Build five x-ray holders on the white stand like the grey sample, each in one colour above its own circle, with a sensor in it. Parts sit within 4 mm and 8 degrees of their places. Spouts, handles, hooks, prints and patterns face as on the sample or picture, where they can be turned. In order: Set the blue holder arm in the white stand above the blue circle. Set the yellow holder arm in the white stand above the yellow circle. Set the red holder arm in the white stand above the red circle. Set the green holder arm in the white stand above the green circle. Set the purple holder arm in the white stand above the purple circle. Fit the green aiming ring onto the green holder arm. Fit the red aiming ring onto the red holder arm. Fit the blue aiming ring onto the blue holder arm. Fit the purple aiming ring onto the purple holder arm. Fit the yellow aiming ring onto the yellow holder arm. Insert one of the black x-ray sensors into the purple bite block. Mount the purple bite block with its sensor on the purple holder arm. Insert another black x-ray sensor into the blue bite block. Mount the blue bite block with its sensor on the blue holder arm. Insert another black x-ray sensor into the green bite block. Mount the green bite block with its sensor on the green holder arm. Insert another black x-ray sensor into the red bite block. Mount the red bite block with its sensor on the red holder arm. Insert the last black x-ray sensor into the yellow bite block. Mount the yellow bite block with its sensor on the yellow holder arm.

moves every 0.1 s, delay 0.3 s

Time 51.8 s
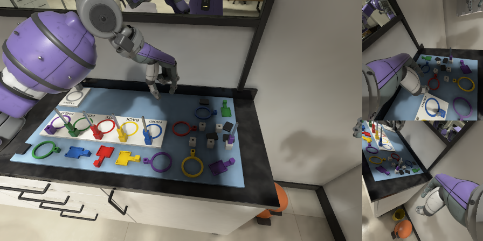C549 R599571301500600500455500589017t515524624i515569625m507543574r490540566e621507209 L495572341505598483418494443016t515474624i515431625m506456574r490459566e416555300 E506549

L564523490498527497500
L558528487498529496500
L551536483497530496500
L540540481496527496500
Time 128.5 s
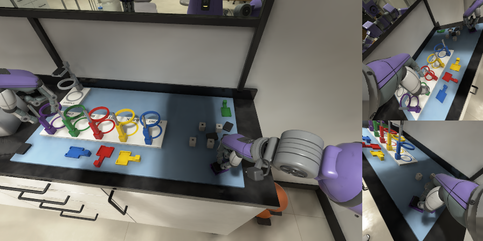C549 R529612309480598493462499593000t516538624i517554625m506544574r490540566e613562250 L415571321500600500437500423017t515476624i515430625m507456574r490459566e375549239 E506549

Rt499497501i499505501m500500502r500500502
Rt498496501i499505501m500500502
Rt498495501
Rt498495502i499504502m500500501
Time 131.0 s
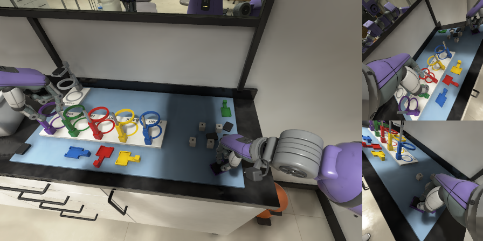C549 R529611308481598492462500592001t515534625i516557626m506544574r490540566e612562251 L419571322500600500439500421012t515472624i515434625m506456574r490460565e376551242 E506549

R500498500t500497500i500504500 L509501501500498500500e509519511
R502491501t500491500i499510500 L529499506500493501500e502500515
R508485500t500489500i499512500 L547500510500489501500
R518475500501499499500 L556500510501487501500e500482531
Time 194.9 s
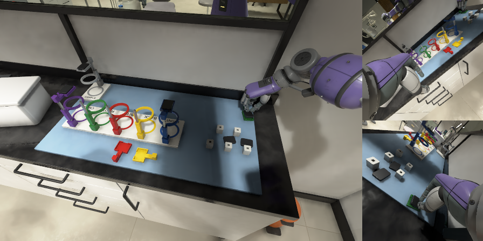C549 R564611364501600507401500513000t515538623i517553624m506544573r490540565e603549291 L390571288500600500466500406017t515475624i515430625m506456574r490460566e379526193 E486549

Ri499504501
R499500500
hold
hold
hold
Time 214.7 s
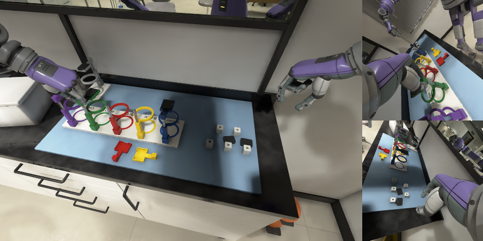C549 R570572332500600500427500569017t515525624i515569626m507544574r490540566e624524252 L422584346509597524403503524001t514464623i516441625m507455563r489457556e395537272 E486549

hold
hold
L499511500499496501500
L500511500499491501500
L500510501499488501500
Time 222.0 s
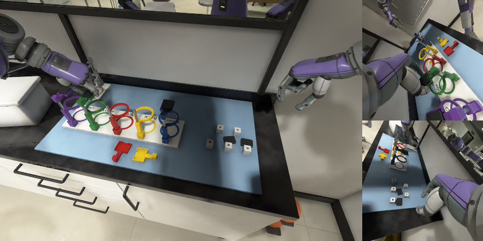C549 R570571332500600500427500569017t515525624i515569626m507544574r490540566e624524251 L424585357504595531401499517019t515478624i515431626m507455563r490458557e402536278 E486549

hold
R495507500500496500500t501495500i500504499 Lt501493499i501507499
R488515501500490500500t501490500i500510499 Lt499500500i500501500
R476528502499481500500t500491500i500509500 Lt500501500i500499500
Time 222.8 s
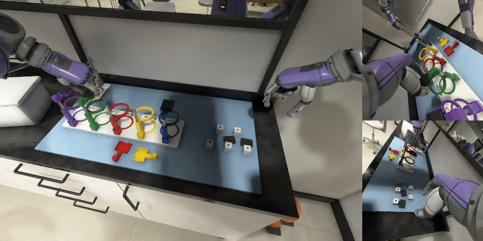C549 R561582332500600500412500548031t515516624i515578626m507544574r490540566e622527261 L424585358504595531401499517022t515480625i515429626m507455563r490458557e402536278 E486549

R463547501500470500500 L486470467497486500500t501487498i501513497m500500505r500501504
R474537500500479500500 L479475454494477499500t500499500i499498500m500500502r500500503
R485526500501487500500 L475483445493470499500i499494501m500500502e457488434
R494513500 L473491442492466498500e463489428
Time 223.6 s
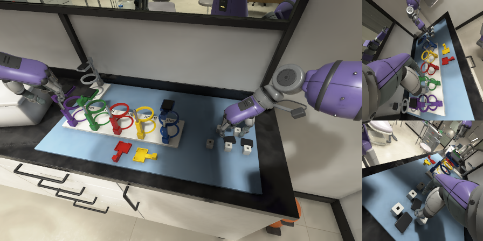C549 R541609333500600500400500492031t515515624i515579626m507544574r490540566e610540285 L410571328492598518407499463017t515476624i515431625m506457574r490460566e377529241 E486549

L472500447494466494500
L472501448494467493500
L474501452496469494500
L481501463497477495500
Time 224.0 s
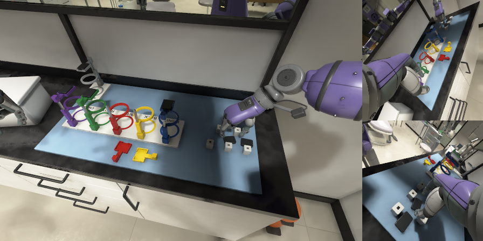C549 R541609333500600500400500492031t515515624i515579626m507544574r490540566e610540285 L399571305493600506435500424017t515476624i515431625m506457574r490460566e374528213 E486549

L487501475498485496500
L494500489499493498500
hold
hold
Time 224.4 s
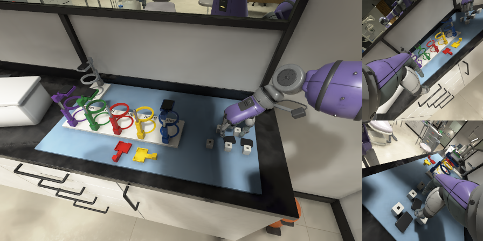C549 R541609333500600500400500492031t515515624i515579626m507544574r490540566e610540285 L391571289500600501465501406017t515476624i515431625m506457574r490460566e379527193 E486549

hold
R499508501
R498516502t500504500i500497500e496503505
R498519502t500506500i500495500e495504505
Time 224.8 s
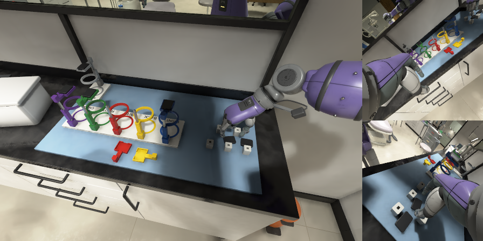C549 R541609333500600500400500492031t515515624i515579626m507544574r490540566e610540285 L390571288500600500467500406017t515476624i515431625m506457574r490460566e379527192 E486549

R500515502i500494500e497504503
R500509500t500505500i500494500e499503501
R501505499t500504500i500494500e500501500
Rt500501500i500498500
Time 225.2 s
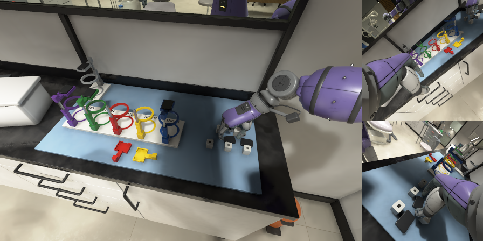C549 R541615334500600500400500492024t515520624i515574626m507544574r490540566e609542287 L390571288500600500467500406017t515476624i515431625m506457574r490460566e379527192 E486549

R500501500500500500500t501505499i501494499m500500499r500500498
Rm500500497r500500497 L500501500
Rt501507499i501492499
Rt500507499m500500497r500500497
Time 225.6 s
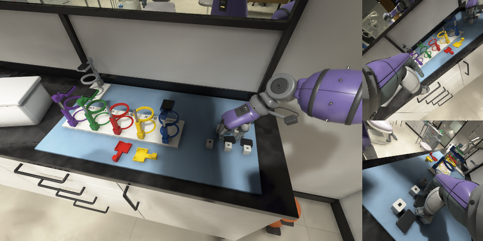C549 R541616334499600500400499492023t515520625i515572626m507544574r490540566e609542287 L390571288500600500467500406017t515476624i515431625m506457574r490460566e379527192 E486549

Rm500500497r500500497 L500500500
R501500500m500500497
R501495500
R501486500m500500498r500501499
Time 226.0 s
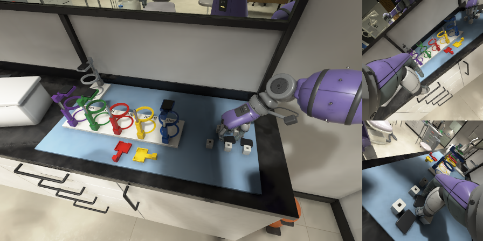C549 R540616334499600500400499492022t515521624i515572626m507544570r490540561e609542287 L390572288500600500467500406017t515476624i515431625m506457574r490460566e379527192 E486549

R499470499
R495457497501501500500
R481454490501502501500
R467458483502503502500
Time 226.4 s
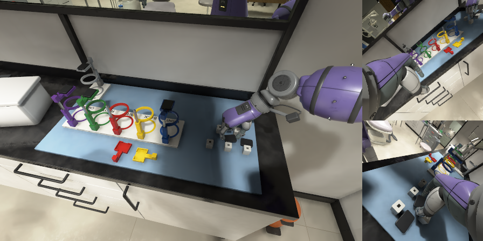C549 R541612334500600500400500492022t515521624i515572626m507544567r490541560e609541286 L390572288500600500467500406017t515476624i515431625m506457574r490460566e379527192 E486549

R454470477503504502500
R447482477503506502500
R441492478503507502500e484502522
R439498480504507503500e476505529
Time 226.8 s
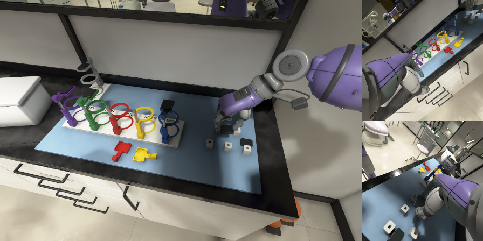C549 R529594328498600503400498496022t515521624i515572626m507544567r490541560e611536285 L390572288500600500467500406017t515476624i515431625m506457574r490460566e379527192 E486549

R439502484505507503500
R439505487505507503500
R438506492505507503500
R438510495505507502500
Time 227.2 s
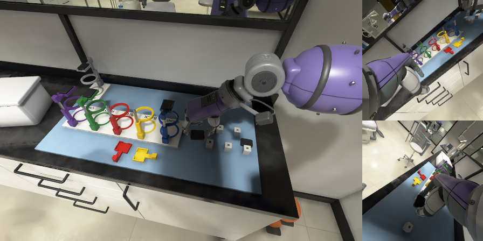C549 R504592320496599509400495506022t515521624i515572626m507544567r490541560e601539296 L390572288500600500467500406017t515476624i515431625m506457574r490460566e379527192 E486549

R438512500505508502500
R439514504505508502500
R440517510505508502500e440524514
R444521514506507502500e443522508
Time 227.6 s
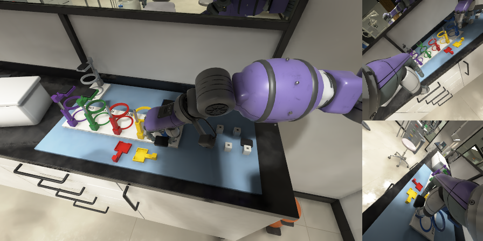C549 R479595318494598517401492515022t515521624i515572626m507544567r490541560e580548309 L390571288500600500467500406017t515476624i515431625m506457574r490460566e379526192 E486549

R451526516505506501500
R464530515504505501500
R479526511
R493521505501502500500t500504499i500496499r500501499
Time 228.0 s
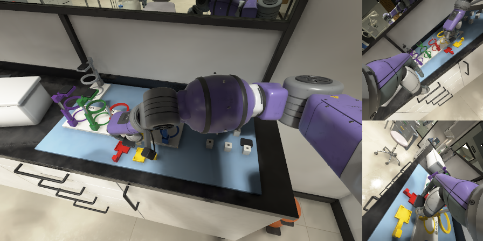C549 R458601322493597523403488522022t515521624i515572626m507544567r490541560e562555313 L390572288500600500467500406017t515476624i515431625m506457574r490460566e379526192 E486549

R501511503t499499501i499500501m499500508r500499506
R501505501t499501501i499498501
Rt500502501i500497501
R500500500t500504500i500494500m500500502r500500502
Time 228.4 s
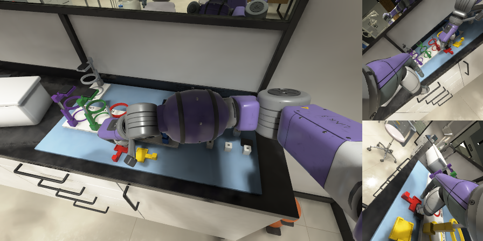C549 R450611325494596526404487526011t515528623i516564625m507544568r490541560e551562312 L390571288500600500467500406017t515476624i515431625m506457574r490460566e379527192 E486549

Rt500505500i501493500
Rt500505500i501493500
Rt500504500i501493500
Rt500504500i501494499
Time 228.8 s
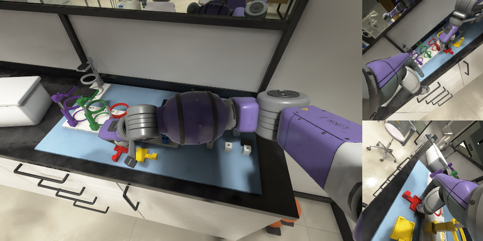C549 R450611325494596526404487526005t515531624i516559626m506544575r490540566e551562312 L390571288500600500467500406017t515476624i515431625m506457574r490460566e379527192 E486549

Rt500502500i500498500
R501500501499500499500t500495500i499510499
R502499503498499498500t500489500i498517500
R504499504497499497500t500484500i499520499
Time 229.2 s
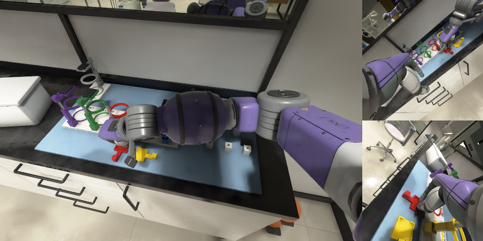C549 R450611325494596526404487526000t515536624i517552626m506544575r490540566e551562312 L390571288500600500467500406017t515476624i515431625m506457574r490460566e379527192 E486549

R505499505497498496500t500483500i499519500
R506500506496498496500
R505499506496499496500t500494500
R505500505496499496500
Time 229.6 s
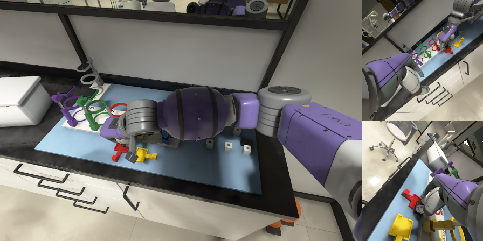C549 R451611326498597523404492525023t515520625i515573625m506544575r490540566e551560313 L390571288500600500467500406017t515476624i515431625m506457574r490460566e379527192 E486549

R503500504497499497500
R502503502498499498500
R501506500
R501507500
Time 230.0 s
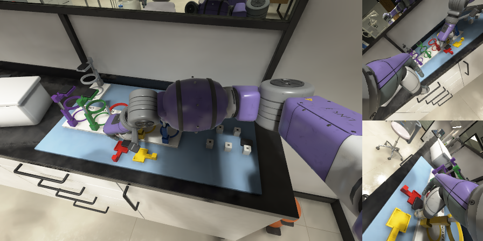C549 R454611328502598518403498524032t515514624i515579625m506544575r490540566e551557314 L390571288500600500467500406017t515476624i515431625m506457574r490460566e379527192 E486549

R500506500t500503500i500499500
R500505500t500507500i500495500
R500504500
Rt500505500i500495500
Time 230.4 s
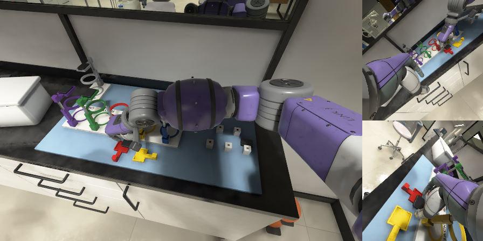C549 R454613329503599517403499523031t515515624i515579625m506544575r490540566e551558314 L390571288500600500467500406017t515476624i515431625m506457574r490460566e379527192 E486549

Rt500504500i500495500
Rt500504500i500494500
Rt500502499i500497499
Rt501505499i501494499m500500497r500500497
hold
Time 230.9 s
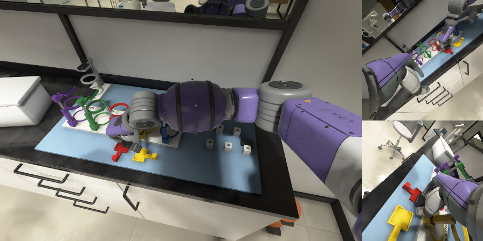C549 R454614329503599517403499523022t515521625i515574626m506543574r490540566e551558314 L390571288500600500467500406017t515476624i515431625m506457574r490460566e379527192 E486549

Rt500507499i500494499m500500497r500500497
Ri500494499m500500497r500500497
Rm500500497r500500497
Rm500500497
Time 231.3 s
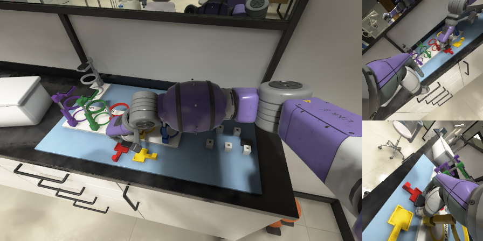C549 R454614329503599517403499523022t515522624i515573625m506543571r490540563e551558314 L390571288500600500467500406017t515476624i515431625m506457574r490460566e379527192 E486549

Rm500500497r500501498
hold
R501500500
hold
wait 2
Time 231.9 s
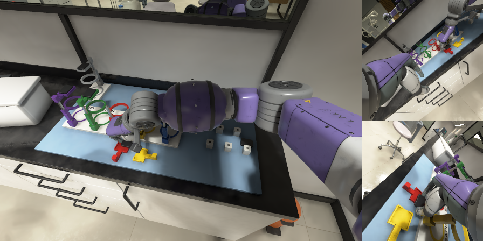C549 R454614329503599517403499523022t515522624i515573625m506544567r490541559e551558314 L390571288500600500467500406017t515476624i515431625m506457574r490460566e379527192 E486549

R499497499501500500500
R499494499502500500500
R496491497506501501500
R494493495511501503500
R492496492514502503500
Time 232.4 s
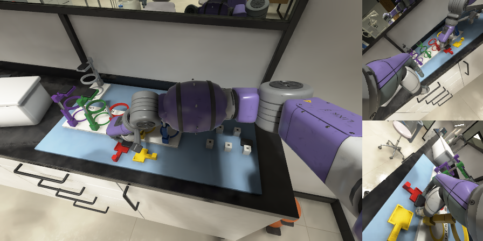C549 R454613328503598518403499523022t515522624i515573625m506544567r490541559e551558314 L390571288500600500467500406017t515476624i515431625m506457574r490460566e379527192 E486549

R492500492515502503500
R493502494512502503500e494510495
R495503496508501502500
R498502498504500501500
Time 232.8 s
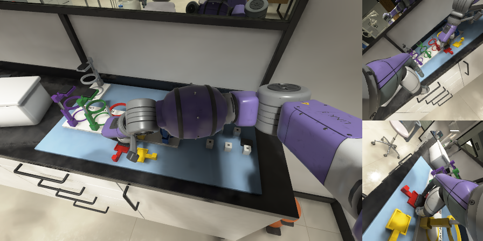C549 R452611327501595530403493524022t515522624i515573625m506544567r490541559e550560313 L390571288500600500467500406017t515476624i515431625m506457574r490460566e379527192 E486549

R500502499
hold
hold
R500501501
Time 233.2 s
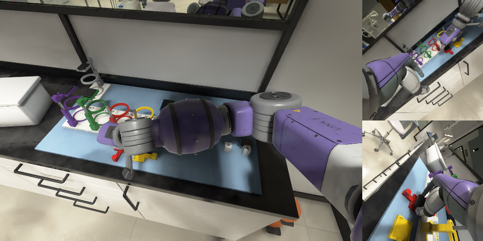C549 R450612326498591542404487525022t515522624i515573625m506544567r490541559e548564311 L390572288500600500467500406017t515476624i515431625m506457574r490460566e379527192 E486549

R500503502
R500505501
R500505500
R501503498
R501502497
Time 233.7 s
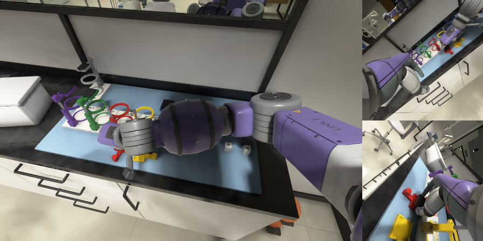C549 R450612326499591542404487525022t515522624i515573625m506544567r490541559e548564311 L390572288500600500467500406017t515476624i515431625m506457574r490460566e379527192 E486549

R501501498
hold
hold
R499499500499500495500i501493499
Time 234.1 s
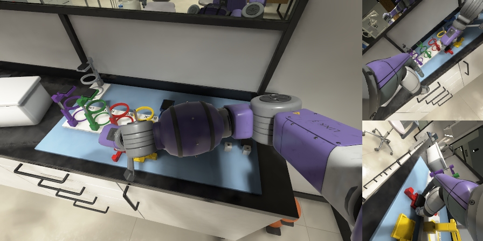C549 R450614326499591542404487525022t515522624i515573625m506544567r490541559e549565311 L390572288500600500467500406017t515476624i515431625m506457574r490460566e379527192 E486549

R499499500498500491500t501508499m500501499r500501499
R498499499498500491500
R498500499498500493500m500501498r500501499
R499500498
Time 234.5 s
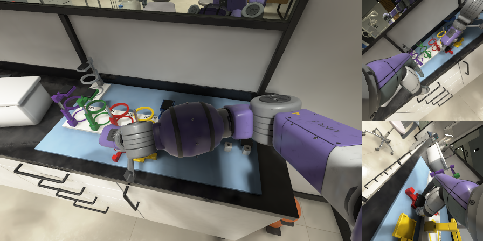C549 R450613326502591541403491525022t515522624i515573625m506544567r490541559e546563312 L390571288500600500467500406017t515476624i515431625m506457574r490460566e379527192 E486549

Rt500506499i501494499
R500500499t500502500i500498500m500500501
Rt500499500i500501500
Rt500499500i500501500
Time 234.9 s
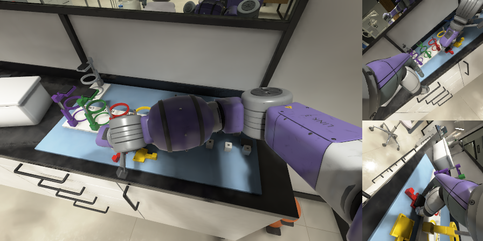C549 R450613325510592539403500525022t515522624i515573625m506545565r490542558e543562312 L390572288500600500467500406017t515476624i515431625m506457574r490460566e379527192 E486549

Rt500498500i500502500
Rt500498500i500502500
Rt500494500i500505500m500499501r500499501
Rt500495500i500504500m500499505r500498504
Ri500502500m500500506r500499505
Rm500500506r500499505
Rm500500504r500500504
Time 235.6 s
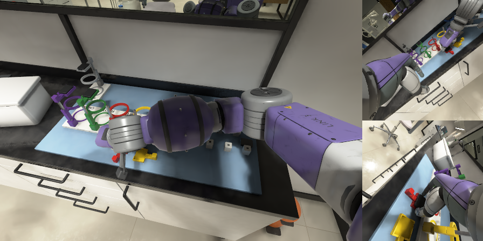C549 R450613325509592539403499525029t515517625i515578626m506544566r490542559e543562312 L390572288500600500467500406017t515476624i515431625m506457574r490460566e379527192 E486549

hold
Rr500500502
R500496500
R500491500499501500500t500503500i500497500
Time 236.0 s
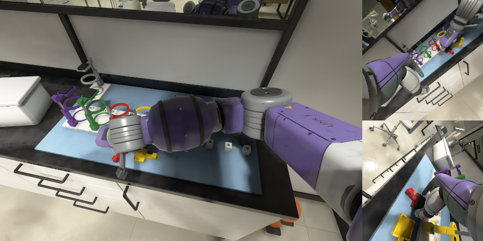C549 R450613325509592539403499525032t515515625i515579626m506544574r490541565e543562312 L390572288500600500467500406017t515476624i515431625m506457574r490460566e379527192 E486549

R500490502493502502500t500509500i500491500
R500493503487503503500t500512500i500488500
R500496503489502503500t500512500i500487500
Rt500511500i501488500
